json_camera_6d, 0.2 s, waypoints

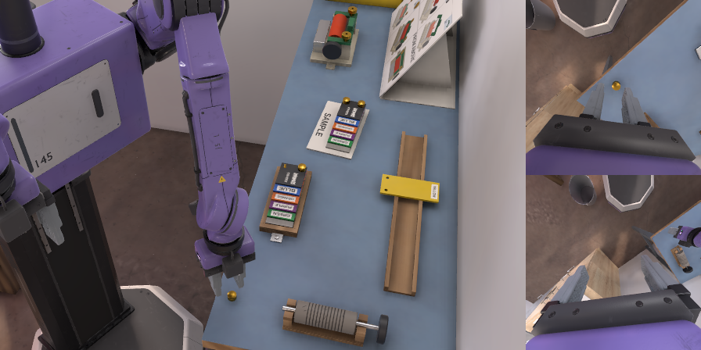R -305 101 778, 0 70 71, 67 -53 52, 94. L -66 200 1160, 0 70 71, 91 -30 29, 34. Base. Camera 1018, 0 -70 -71
{"right": {"position": [-0.305, 0.101, 0.778], "rotation": [-0.739, -0.480, 0.473, 0.674, -0.527, 0.518], "gripper": 0.094}, "left": {"position": [-0.066, 0.200, 1.160], "rotation": [-0.415, -0.648, 0.639, 0.910, -0.295, 0.291], "gripper": 0.034}, "base": [0.000, 0.000, 0.000]}

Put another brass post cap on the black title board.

{"right": {"position": [-0.305, 0.102, 0.778], "rotation": [-0.739, -0.480, 0.473, 0.674, -0.528, 0.518], "gripper": 0.094}, "left": {"position": [-0.064, 0.204, 1.165], "rotation": [-0.410, -0.649, 0.640, 0.912, -0.291, 0.289], "gripper": 0.033}, "base": [0.000, 0.000, -0.001]}
